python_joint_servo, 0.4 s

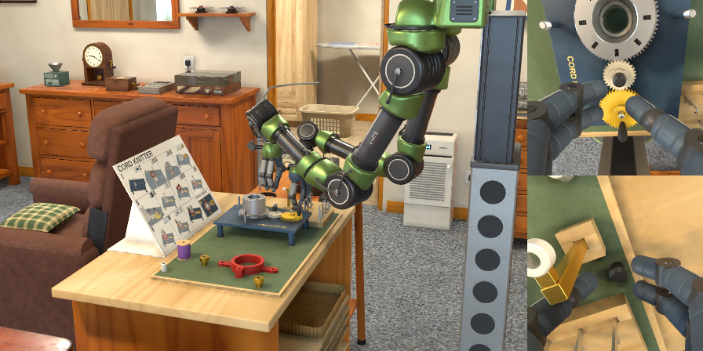R joints 12 7 101 38 -102 103, 508 -249 36, -1 -4 -100, -26 -97 4, 28, tips 0 -23 146, 12 21 147, -12 21 146. L joints -22 23 101 39 -109 120, 524 -19 167, 1 4 -100, -16 -99 -4, 16, tips 0 17 146, 12 -15 147, -12 -17 147. Torso joints 664. Base. Camera -162 1936 795, 33 -90 -28, -94 -34 -1
right.servo_j([0.207, 0.117, 1.757, 0.669, -1.779, 1.799])
right.gripper.move(0.028)
right.move_thumb(0.000, -0.023, 0.146)
right.move_index(0.012, 0.021, 0.147)
right.move_middle(-0.012, 0.021, 0.146)
left.servo_j([-0.378, 0.394, 1.771, 0.682, -1.907, 2.100])
left.gripper.move(0.016)
left.move_thumb(0.000, 0.017, 0.146)
left.move_index(0.012, -0.015, 0.147)
left.move_middle(-0.012, -0.017, 0.147)
torso.move(0.664)
base.move(0.000, 0.000, 0.000)

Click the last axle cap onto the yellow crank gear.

right.servo_j([0.207, 0.111, 1.735, 0.666, -1.757, 1.780])
right.gripper.move(0.017)
right.move_thumb(0.000, -0.017, 0.146)
right.move_index(0.012, 0.016, 0.147)
right.move_middle(-0.012, 0.017, 0.146)
left.servo_j([-0.228, 0.396, 1.813, 0.687, -1.912, 2.084])
left.gripper.move(0.028)
left.move_thumb(0.000, 0.023, 0.146)
left.move_index(0.012, -0.022, 0.147)
left.move_middle(-0.012, -0.022, 0.146)
